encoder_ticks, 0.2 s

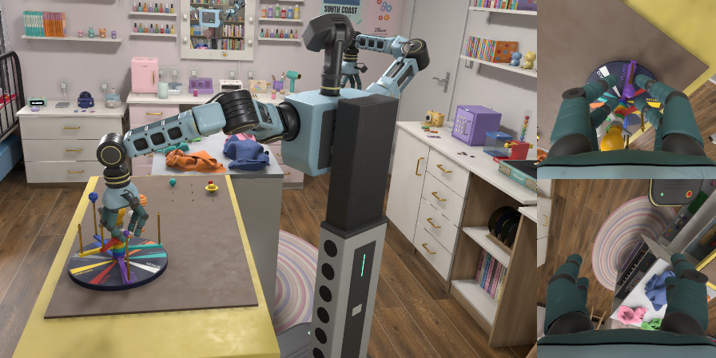R joints 14 130 -8 102 -51 91 94, 354 -442 371, 0 0 -100, 0 100 0, 112, tips 19 -66 131, 19 66 131, -19 66 131, -19 -66 131. L joints 56 133 -90 79 -59 76 30, 57 702 176, -1 -10 -99, 2 99 -10, 21, tips 19 19 131, 19 -19 131, -19 -19 131, -19 19 131. Torso joints 723. Base. Camera -1008 1180 766, 70 -62 -36, -65 -76 5
2211,3522,1961,3207,1473,3084,3121,112,19,-66,131,19,66,131,-19,66,131,-19,-66,131,2682,3560,1028,2948,1378,2912,2385,21,19,19,131,19,-19,131,-19,-19,131,-19,19,131,723,0,0,2048

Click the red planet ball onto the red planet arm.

2211,3521,1961,3206,1473,3084,3121,112,19,-66,131,19,66,131,-19,66,131,-19,-66,131,2657,3586,1085,2947,1390,2961,2380,21,19,19,131,19,-19,131,-19,-19,131,-19,19,131,723,0,0,2048
